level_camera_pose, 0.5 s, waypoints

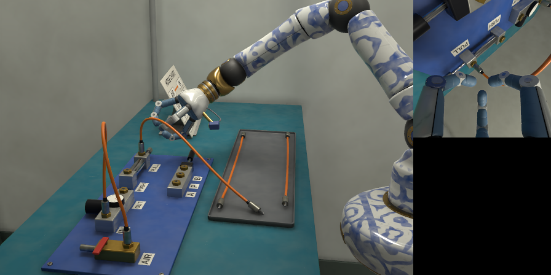R -124 391 1151, -77 53 -35, -44 -84 -30, 24, tips 0 -20 133, 18 10 132, -17 10 133. Base. Camera 497, 0 34 94, 100 0 0
R469598538423553465456416470024t500500500i500500500m500500500 B500500500

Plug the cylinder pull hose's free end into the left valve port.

R488594526447583481416446498025m500501500
